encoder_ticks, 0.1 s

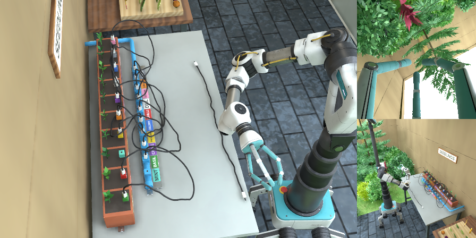R joints 58 21 -78 103 -51 35 77, 324 300 1088, -35 93 -12, -54 -10 84, 27, tips 0 -20 200, 17 10 200, -17 10 200. Torso joints 359. Base. Camera 643 979 2294, 0 -62 -78, -100 1 0
2707,2282,1155,3218,1469,2448,2919,27,0,-20,200,17,10,200,-17,10,200,359,0,0,2048

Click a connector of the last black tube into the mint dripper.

2780,2207,1136,3176,1317,2650,2921,27,0,-20,200,17,10,200,-17,10,200,359,0,0,2048
